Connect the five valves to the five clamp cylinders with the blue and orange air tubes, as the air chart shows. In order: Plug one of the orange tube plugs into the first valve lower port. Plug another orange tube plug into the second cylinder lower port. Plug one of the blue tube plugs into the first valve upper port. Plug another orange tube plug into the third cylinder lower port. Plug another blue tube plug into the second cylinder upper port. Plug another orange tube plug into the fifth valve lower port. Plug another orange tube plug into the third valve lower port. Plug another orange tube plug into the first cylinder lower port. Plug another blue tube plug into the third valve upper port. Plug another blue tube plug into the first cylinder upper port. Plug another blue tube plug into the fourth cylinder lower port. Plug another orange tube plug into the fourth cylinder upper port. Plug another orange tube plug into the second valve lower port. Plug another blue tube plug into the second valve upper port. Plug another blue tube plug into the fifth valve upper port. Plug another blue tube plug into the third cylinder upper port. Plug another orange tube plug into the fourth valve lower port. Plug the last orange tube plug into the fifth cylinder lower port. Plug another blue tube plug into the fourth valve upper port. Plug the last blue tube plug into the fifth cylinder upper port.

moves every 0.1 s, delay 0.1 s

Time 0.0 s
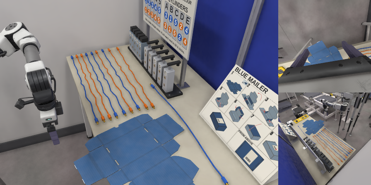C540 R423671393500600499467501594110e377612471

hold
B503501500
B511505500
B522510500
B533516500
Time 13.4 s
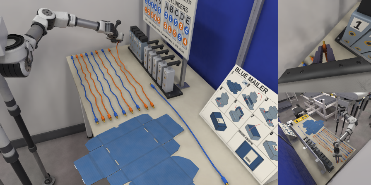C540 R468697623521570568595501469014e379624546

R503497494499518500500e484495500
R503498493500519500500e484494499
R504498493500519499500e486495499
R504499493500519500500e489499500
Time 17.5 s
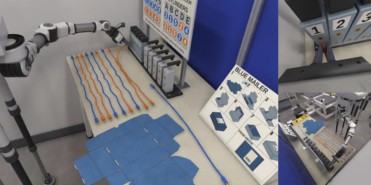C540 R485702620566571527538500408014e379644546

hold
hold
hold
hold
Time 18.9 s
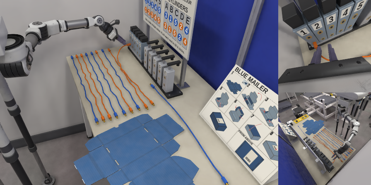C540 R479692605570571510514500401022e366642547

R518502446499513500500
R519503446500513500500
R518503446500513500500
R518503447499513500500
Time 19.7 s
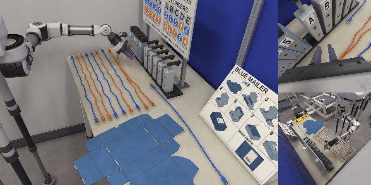C540 R494694559569571483475500403022e366642547

R518503447499513500500e518497501
R517502447500513500500e518503500
R517502447500512500500
R517501447500512500500
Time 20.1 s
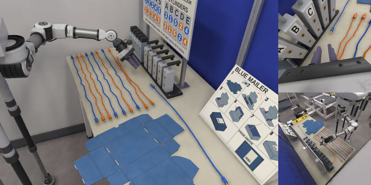C540 R502695536564571470457500410022e373642547

R517503447500513500500
R517502447500513500500
R517502448500512500500
R516502448500512500500
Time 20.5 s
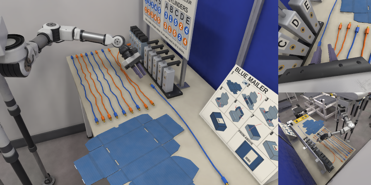C540 R509696513557571458441500419022e384643546

R516503449500513500500
R513508456499515500500
R510514465499517500500
R505519479500517500500
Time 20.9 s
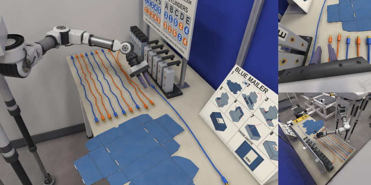C540 R514698493547571447426499433022e397646543

R501521490500517500500
R499519496500514500500
R498514499500510500500
R499507500500505500500
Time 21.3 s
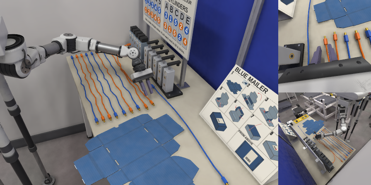C540 R515707488534571438412500452022e406654538

hold
hold
hold
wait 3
R503502492
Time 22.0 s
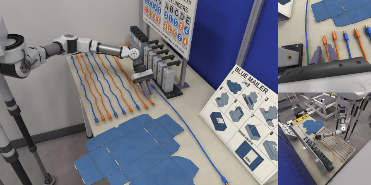C540 R515708488532571437411499454022e407656538

R506505484
R508508482500499500500
R507509485
R505510489
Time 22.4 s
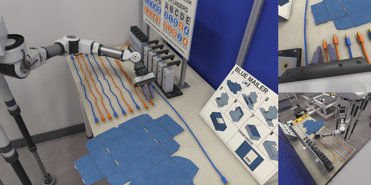C540 R517710482532571437411499453022e410657536

R503509494
R501506499
R500502500
hold
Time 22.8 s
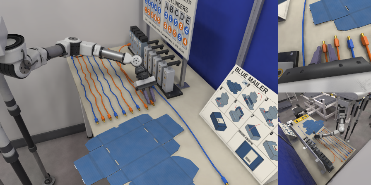C540 R518713480533571437412499453022e411658535

hold
R500500500500500499478
hold
hold
hold
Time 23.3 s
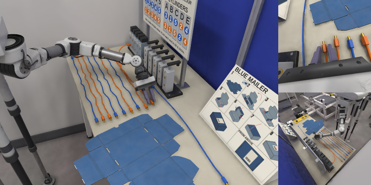C540 R518713480533570437412500453017e411659535

hold
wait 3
R501490500500497500500
R501479501500493500500
R500469505501488500500
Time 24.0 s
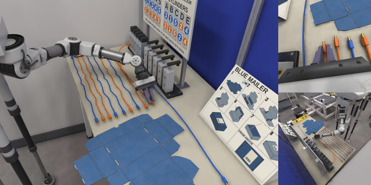C540 R518712480534570438412500452014e411658535

R499466509500485500500
R497472518500483500500
R495482525500483500500
R493490531500482500500
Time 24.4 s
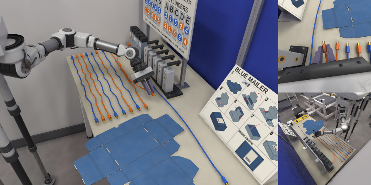C540 R518699484547571447424501434014e404646540

R492495535500482500500
R491498537500482500500
R491498537500482500500
R491498537500482501500
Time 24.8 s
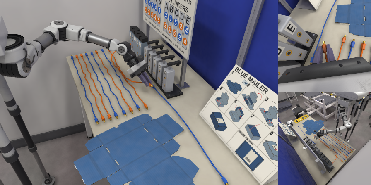C540 R515696499559571461445500417014e394638544

R491498537500481501500
R490498537501481500500
R490498537501482500500
R490498537500482500500
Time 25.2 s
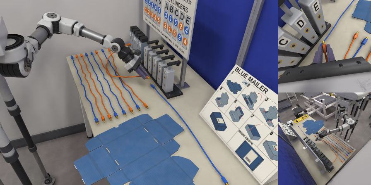C540 R511695515567571479470500405014e387628545

R490498537500481500500
R490498537500481500500
R491499534500482500500
R495503530500482500500
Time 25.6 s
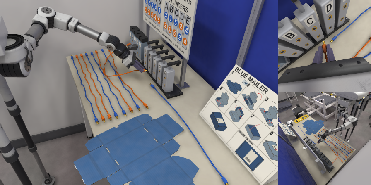C540 R507694530570571498497500400014e381622545

R500508524500482500500
R505514518501482500500
R508516513501482500500
R508514509500485500500
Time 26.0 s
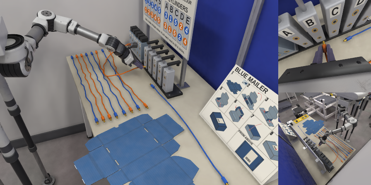C540 R506698541568571516523500403014e381628546

R507510505500490500500
R504505502500495500500
hold
hold
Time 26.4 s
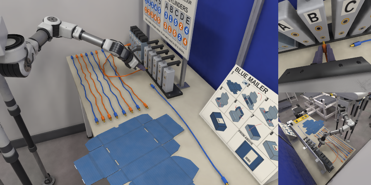C540 R509702544565571527538500408014e386635546

hold
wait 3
R504499502500501499500
R507497503501502498500e504497499
R508498503
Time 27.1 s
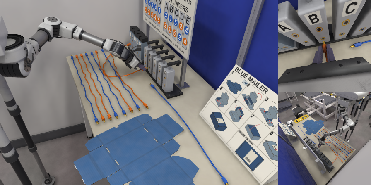C540 R511702544566571526538500407014e386635546

R507499503
R508498503
R508499503
R509500504
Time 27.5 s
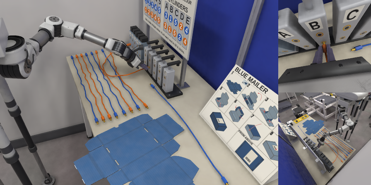C540 R513701546566570526537500407014e389634545

R509500504
R509500504
R508500504
hold
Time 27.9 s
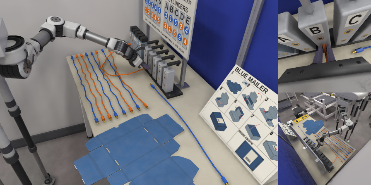C540 R515701546565571526537500407014e391634545

hold
R502500501
R499500500
R498500499
hold
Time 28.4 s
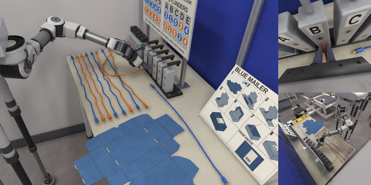C540 R515701546566570526537500407014e391634545

hold
R498500499500500500515
R498500499500500500508
hold
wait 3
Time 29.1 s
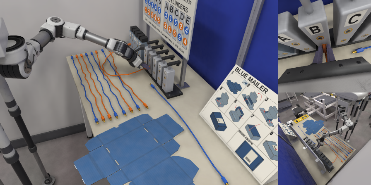C540 R515701546567570527537500407014e390635545

hold
R500500500
hold
hold
R493493498500497500500
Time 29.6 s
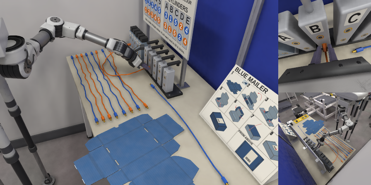C540 R515701546566570526537500407022e390635545

R486485495500492500500
R482480490500487500500
R485480484500484500500
R494487478500482500500
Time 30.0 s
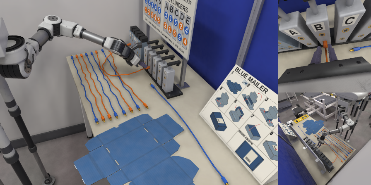C540 R510696544563570533547500412022e387633545

R503494473500482500500
R510499470500481500500e542500489
R513501470500481500500
R514502469500481500500
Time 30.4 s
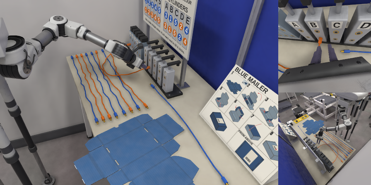C540 R510692533552570549568500427022e399632542

R514503468500481500500
R515502468500481500500
R514502469500481500500
R513502469500481500500
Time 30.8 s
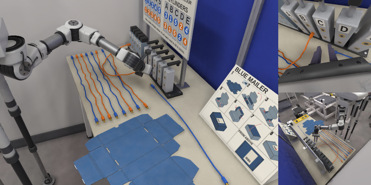C540 R516693520536570561586499449022e420635533

R514502468500482500500
R513503468500482501500
R512503469500482500500
R511507474500481500500
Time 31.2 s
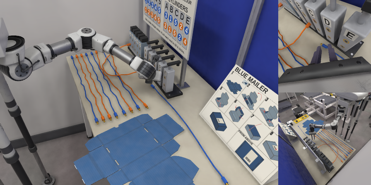C540 R521694506517570569597500475022e438639518

R509512481500481500500
R507518489500482500500
R505522495500483499500e521482466
R503520499500487499500
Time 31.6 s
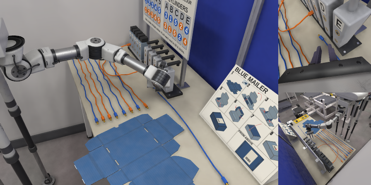C540 R525700498497570571600500503022e450645502

R502511502500490499500
R500510500
hold
hold
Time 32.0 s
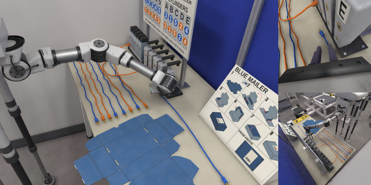C540 R526706498487570570598500519022e454642493

hold
hold
hold
hold
R504506505
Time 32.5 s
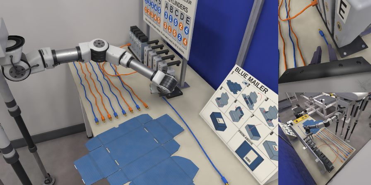C540 R526706498487570570598500518022e454642494

R508513509500499500500
R507517508
R502516504
R491510501499498500500
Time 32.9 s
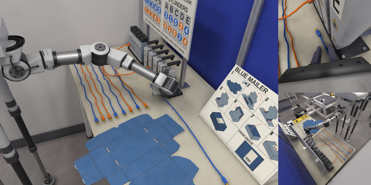C540 R528712501486570570598500519022e455645491

R482503499500496500500
R478500498500494499500
R477500497500494500500e492494515
R479500498500495500500e495488511
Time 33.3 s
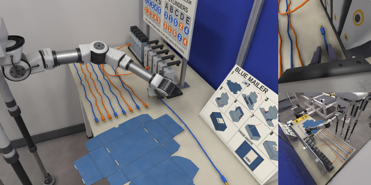C540 R521714500482571568597499525022e453645496

R483500499500495500500e497487507
R490501499
hold
hold
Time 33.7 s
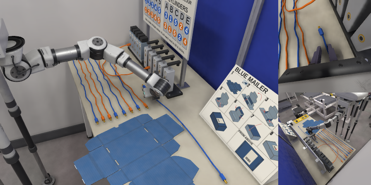C540 R515714499479571567595499530022e451641499

hold
hold
R500500500
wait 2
R499500506500495500500
